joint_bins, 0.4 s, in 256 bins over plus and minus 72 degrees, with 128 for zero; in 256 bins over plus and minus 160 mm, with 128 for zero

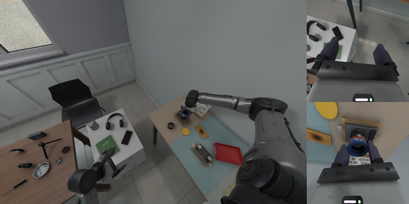R joints 6 78 -28 101 73 -72 -82, 380 -532 110, 0 0 -100, 99 16 0, 51. L joints 11 2 -19 116 43 -97 122, 427 17 163, 13 -68 -72, -98 0 -18, 94. Torso joints 556. Base. Camera 217 -51 770, 48 -42 -77, -66 -75 0

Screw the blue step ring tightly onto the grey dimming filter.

122 125 138 128 126 124 211 132 128 128 128 128 128 128 128 255 127 128 128 128
